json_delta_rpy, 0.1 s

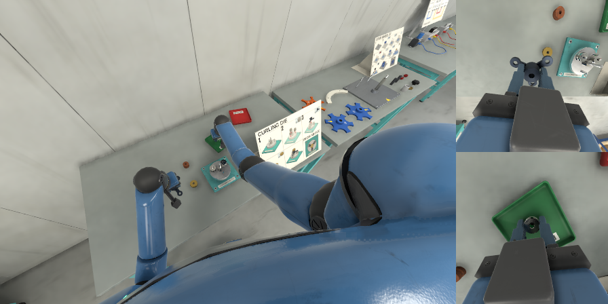R 716 -223 23, 35 -1 -94, -1 -100 0, 31. L 440 76 164, 29 -11 -95, 11 -98 15, 32. Base. Camera 97 -28 820, 52 -22 -83, -39 -92 0

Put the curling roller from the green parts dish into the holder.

{"right": {"position": {"x": -0.3, "y": 0.2, "z": 0.5}, "grip": 0.00}, "left": {"grip": 0.00}}
